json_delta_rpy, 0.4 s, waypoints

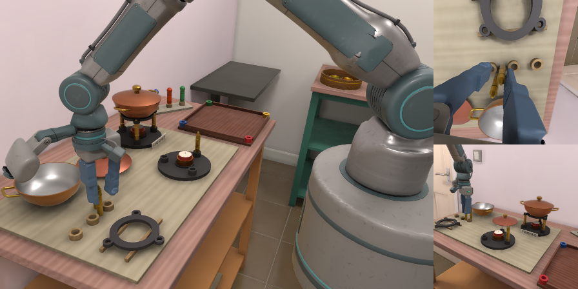R 559 310 66, 0 0 -100, 18 98 0, 28. Camera 11 726 550, 45 -77 -46, -84 -54 8

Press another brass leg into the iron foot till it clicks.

{"arm": {"position": {"x": 0.0, "y": 0.3, "z": 0.2}, "grip": 0.00}}
